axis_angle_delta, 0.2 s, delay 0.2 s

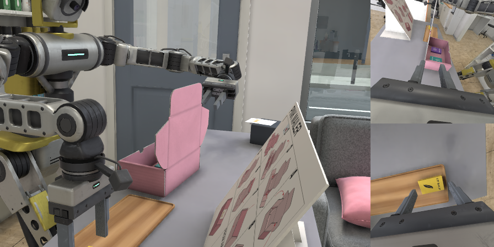R 522 -466 49, 1 -1 -100, 5 -100 1, 80. L 504 153 177, -4 -90 -42, -100 4 3, 36. Base. Camera 879 -879 392, -39 89 -25, 91 41 3

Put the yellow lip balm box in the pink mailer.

right position: 0.0 0.0 -2.6; gripper: 7.7
left position: 0.0 0.0 0.0
base: 0.0 0.0 0.0
